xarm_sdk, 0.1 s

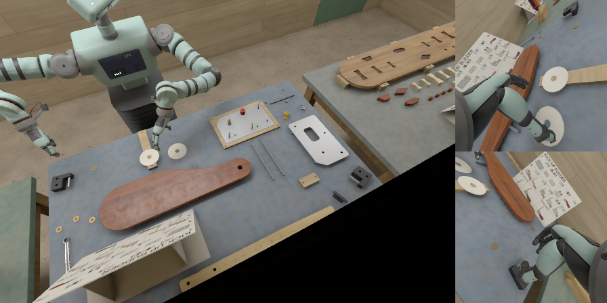R 466 -345 153, 0 0 -100, 98 21 0, 25, tips 14 13 91, 14 65 91, 5 37 62. L 545 47 95, 2 -2 -100, -71 71 -2, 81, tips 13 17 100, 18 -95 101, 4 -95 102. Base. Camera 1146 98 845, -48 20 -85, 42 91 -3
right.set_servo_cartesian([466.0, -344.6, 152.6, 179.9, -0.1, 102.3])
right.set_gripper_position(263)
right.move_thumb(13.5, 13.5, 90.8)
right.move_index(13.5, 65.2, 91.2)
right.move_middle(5.3, 36.7, 62.2)
left.set_servo_cartesian([545.3, 46.8, 94.9, -178.6, 0.0, -135.2])
left.set_gripper_position(850)
left.move_thumb(12.6, 16.6, 99.8)
left.move_index(17.8, -95.0, 100.9)
left.move_middle(3.7, -95.3, 101.6)
base.move(0.0, 0.0, 0.0)

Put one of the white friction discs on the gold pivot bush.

right.set_servo_cartesian([465.9, -344.5, 152.4, 179.9, -0.1, 102.2])
right.set_gripper_position(261)
right.move_thumb(13.7, 13.1, 90.6)
right.move_index(14.1, 65.2, 91.7)
right.move_middle(5.3, 36.9, 61.5)
left.set_servo_cartesian([550.4, -2.9, 91.3, -177.7, -0.1, -142.6])
left.move_thumb(12.7, 16.9, 99.6)
left.move_index(17.8, -95.2, 100.8)
